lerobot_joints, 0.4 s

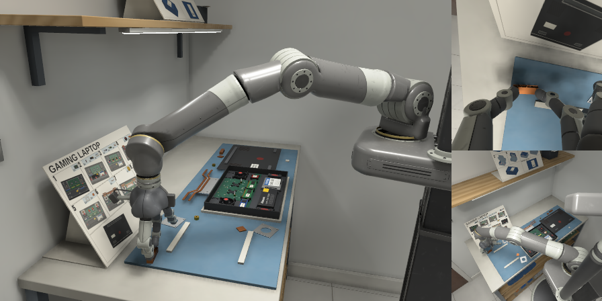R joints -50 72 -15 51 -2 69 85, 588 508 44, 0 0 -100, 38 -92 0, 31, tips 0 -28 176, 30 124 158, 0 27 178, -30 121 160. Torso joints 873. Base. Camera 40 1160 593, 43 -84 -32, -89 -46 2
{"j1.pos": -50.3, "j2.pos": 72.0, "j3.pos": -14.8, "j4.pos": 51.0, "j5.pos": -2.3, "j6.pos": 69.1, "j7.pos": 85.2, "grip.pos": 20, "thumb_x.pos": 0.0, "thumb_y.pos": -27.5, "thumb_z.pos": 176.1, "index_x.pos": 30.3, "index_y.pos": 123.6, "index_z.pos": 157.8, "middle_x.pos": 0.0, "middle_y.pos": 26.7, "middle_z.pos": 178.4, "ring_x.pos": -30.3, "ring_y.pos": 121.1, "ring_z.pos": 160.2, "t1.pos": 872.9, "forward.pos": 0.0, "left.pos": 0.0, "turn_left.pos": 0.0}

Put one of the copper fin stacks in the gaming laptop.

{"j1.pos": -50.3, "j2.pos": 71.1, "j3.pos": -14.8, "j4.pos": 51.8, "j5.pos": -2.3, "j6.pos": 69.2, "j7.pos": 85.0, "grip.pos": 11, "thumb_x.pos": 0.0, "thumb_y.pos": -8.5, "thumb_z.pos": 169.1, "index_x.pos": 30.3, "index_y.pos": 110.8, "index_z.pos": 167.9, "middle_x.pos": 0.0, "middle_y.pos": -3.3, "middle_z.pos": 166.4, "ring_x.pos": -30.3, "ring_y.pos": 110.0, "ring_z.pos": 168.7, "t1.pos": 872.9, "forward.pos": -0.1, "left.pos": 0.0, "turn_left.pos": 0.0}
